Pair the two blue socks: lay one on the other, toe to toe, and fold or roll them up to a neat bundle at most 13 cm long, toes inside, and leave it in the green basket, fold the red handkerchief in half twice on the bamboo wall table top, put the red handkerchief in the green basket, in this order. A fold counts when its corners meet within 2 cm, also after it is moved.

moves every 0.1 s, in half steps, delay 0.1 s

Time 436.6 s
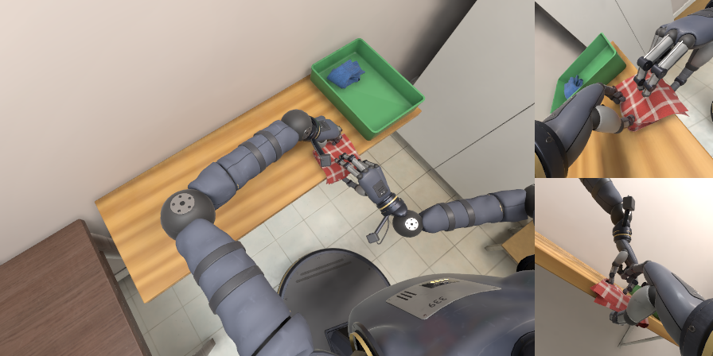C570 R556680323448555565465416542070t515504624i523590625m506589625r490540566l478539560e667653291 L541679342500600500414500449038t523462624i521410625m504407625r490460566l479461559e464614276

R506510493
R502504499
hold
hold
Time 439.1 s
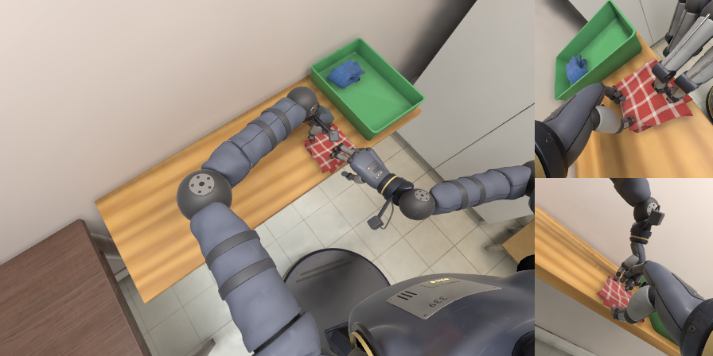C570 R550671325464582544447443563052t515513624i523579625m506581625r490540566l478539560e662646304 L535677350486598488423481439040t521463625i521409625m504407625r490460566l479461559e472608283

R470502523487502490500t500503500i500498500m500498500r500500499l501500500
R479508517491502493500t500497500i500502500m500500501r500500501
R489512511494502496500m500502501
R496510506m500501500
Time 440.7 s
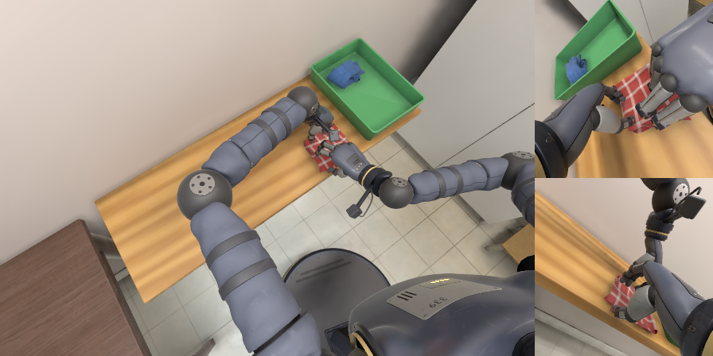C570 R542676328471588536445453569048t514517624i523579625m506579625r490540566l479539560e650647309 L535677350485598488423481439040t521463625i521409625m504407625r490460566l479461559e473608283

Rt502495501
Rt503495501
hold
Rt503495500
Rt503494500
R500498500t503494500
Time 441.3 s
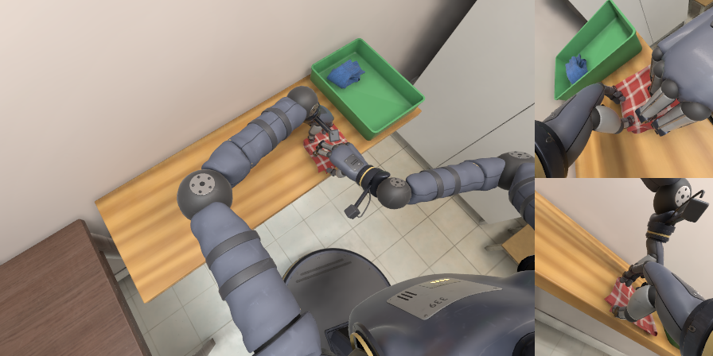C570 R541675328471588536445453569048t514516625i523579625m506579625r490540566l479539560e649648309 L535677350485598488423481439040t521463625i521409625m504407625r490460566l479461559e473608283

R502492499t503494500
R506488498
R511486495t499501500
R517488493t498503500
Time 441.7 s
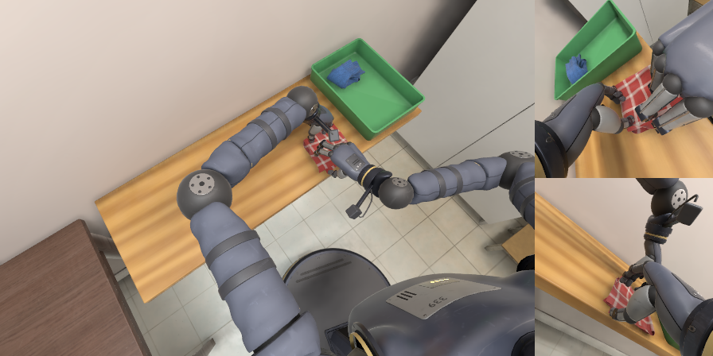C570 R542674328471588536445453569054t517510624i523579625m506579625r490540566l479539560e649648310 L535677350485598488423481439040t521463625i521409625m504407625r490460566l479461559e473608283

R522490491t498504500e520488501
R523490488
R520492492
R511496495
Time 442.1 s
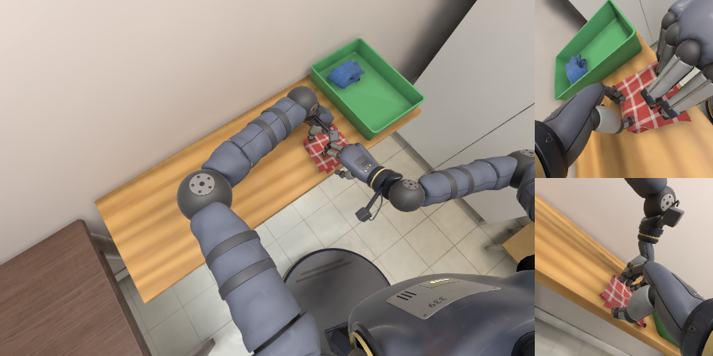C570 R546671325471588537445453569050t515514625i523579625m506579625r490540566l479539560e653646309 L535677350485598488423481439040t521463625i521409625m504407625r490460566l479461559e473608283

hold
R500500500
hold
R501502497 L497502499
R506512489503500503500 L497486499
R511522478507500506500 L499472498500500500500
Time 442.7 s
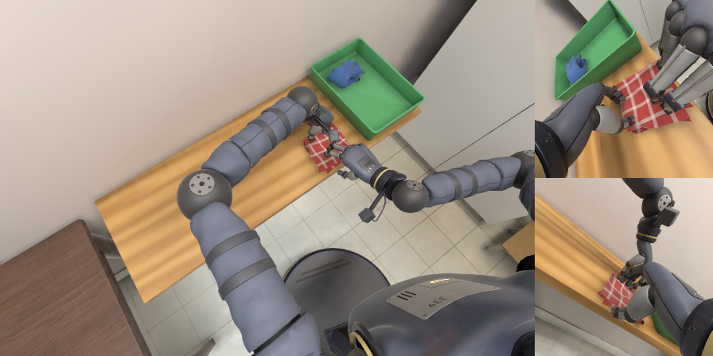C570 R548671325471588537445453569050t515514625i523579625m506579625r490540566l479539560e655645309 L535677350485598488423481439040t521463625i521409625m504407625r490460566l479461559e473608283

R515526472507502506500 L500470494504500494500
R515524472507502506500 L499478487509498490500
R508516484 L499490487507500491500
hold
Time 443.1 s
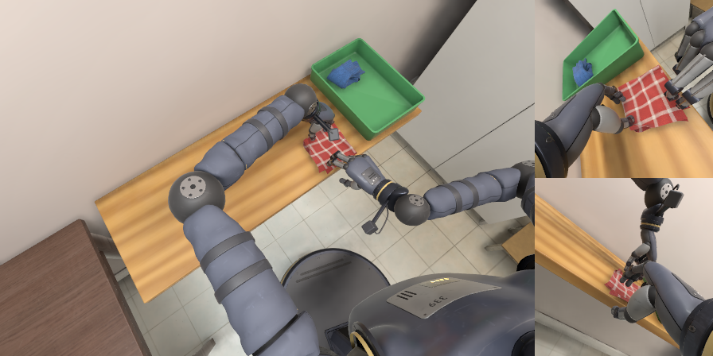C570 R550676320467585541448447567050t515514625i523579625m506579625r490540566l479539560e658650303 L534672349489599491423486438040t521463625i521409625m504407625r490460566l479461559e469606281

hold
R503510497501500502500 L499502487509500490500
R505520491503502501500 L499502472519500477500
R503524490 L496500465523500471500
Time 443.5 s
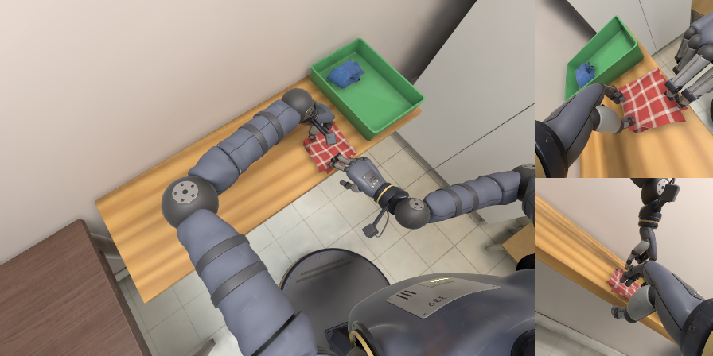C570 R551678319466584542448446567050t515514625i523579625m506579625r490540566l479539560e659650302 L535672348494600495422492438040t521463625i521409625m504407625r490460566l479461559e465608278

R498524496 L496502465523500471500
R500524500 L498506468521500472500
R502522499 L500508474518500475500
R501512497 L501514480511500485500
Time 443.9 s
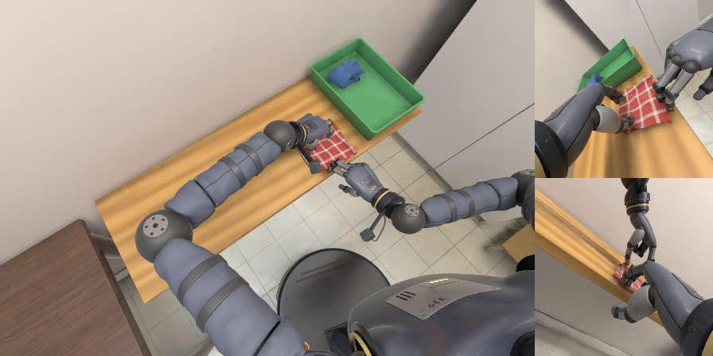C570 R551683318467584543449446567050t515514625i523579625m506579625r490540566l479539560e659653299 L535672341515598512423519439040t521463625i521409625m504407625r490460566l479461559e454615265

L502520484
R500506500500500500500 L501516493
hold
Rm500498500
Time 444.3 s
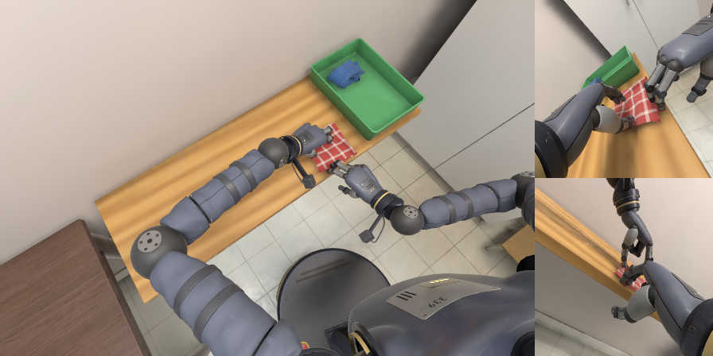C570 R551684318466584543449445566051t515514625i523579625m506581625r490540566l479539560e660653298 L535675337522596517425528440040t521463625i521409625m504407625r490460566l479461559e452619260

L500500500
Rm500497500 L500502500
L501508497e502496504
Ri501500500 L500516496
Rm501496500 L500518496
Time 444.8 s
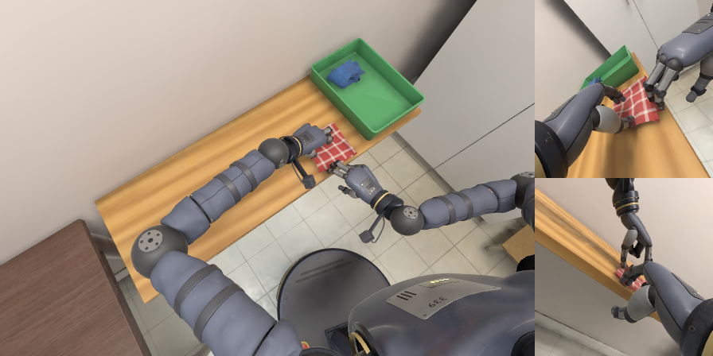C570 R551684318466583544449445566051t515514625i523579625m506581625r490540566l479539560e660653298 L536676337522596517425527440040t521463625i521409625m504407625r490460566l479461559e452619261

L500516496
L505508496
Rm500496500 L507506495
Ri499500500 L509506494
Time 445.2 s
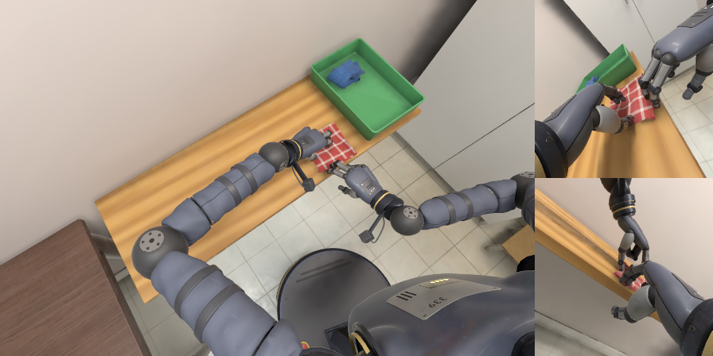C570 R551684318466583544449445566051t515514625i524579625m507580625r490540566l479539560e660653298 L536678336522596517425528440038t521461624i521409625m504407625r490460566l479461559e452620260

L509506494
L510506494
Rm500495500 L509506494
L506506498
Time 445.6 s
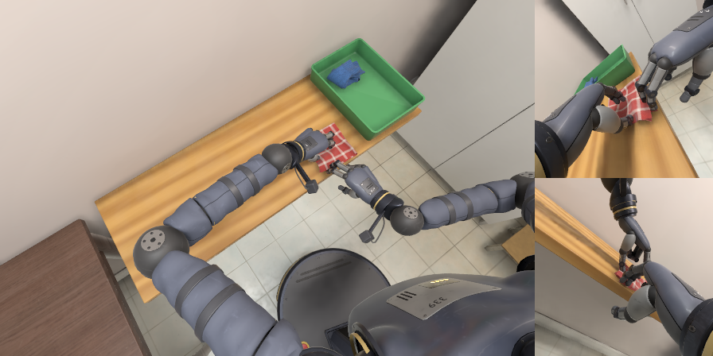C570 R551684318466583544449445566051t515514625i523579625m507580625r490540566l479539560e660653298 L538678335522596517425528440037t520460624i521409625m504407625r490460566l479461559e452621261

hold
Rm499495500
hold
R503504501
R503498501m500495499
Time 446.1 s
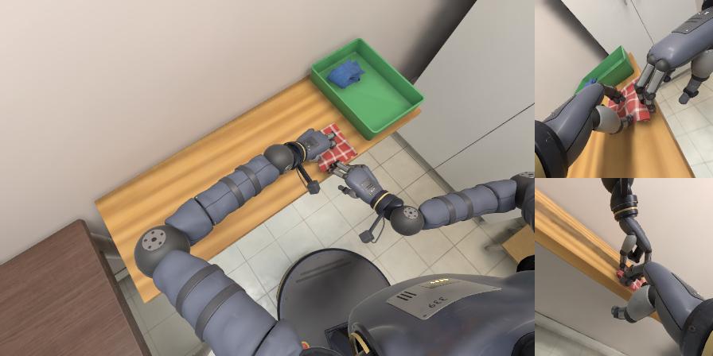C570 R551684318466583544449445566051t515514625i523579625m506580626r490540566l479539560e660653298 L538678335522596517425528440037t520460624i521409625m504407625r490460566l479461559e452621261

R504490500
R508484499
R514482497500498500500m500501500
R521482494500494500500m500503500e526476505
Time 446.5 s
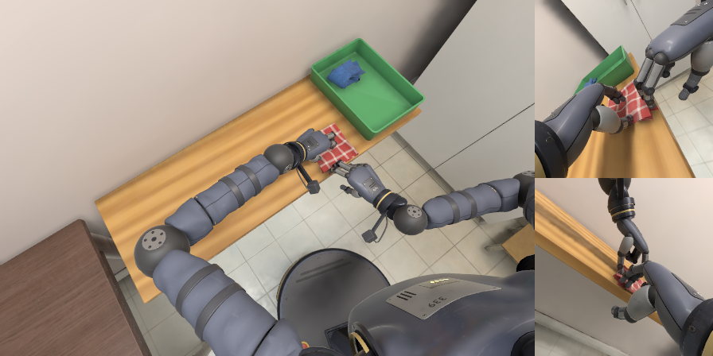C570 R552681317466584543449445566048t515514625i523579625m506575625r490540566l479539560e661652299 L538678335522596517425528440037t520460624i521409625m504407625r490460566l479461559e452621261

R529484492500494500500m500504500e534470504
R531486492500494500500
R527488491
R516492496498498501500
